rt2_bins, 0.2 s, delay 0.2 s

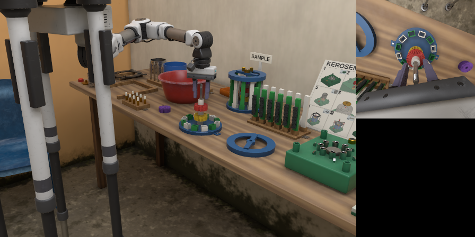R 523 -295 141, 0 0 -100, -22 98 0, 38. Base. Camera -674 -963 558, 78 51 -35, 55 -84 0

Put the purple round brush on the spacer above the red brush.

0 130 136 151 128 128 128 166 128 128 128
